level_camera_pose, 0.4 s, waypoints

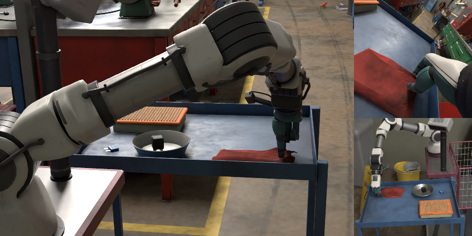R 242 559 1353, -1 100 -5, 27 6 96, 6, tips 15 32 124, 15 63 124, 6 43 72, -10 40 64. Camera 576, -1 32 95, 100 3 0
R560640588499600495527506596006t500500500i500500500m500500500r500500500

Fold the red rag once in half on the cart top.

R560640588499600495527506596001t501504499i501496499m500500496r500501497
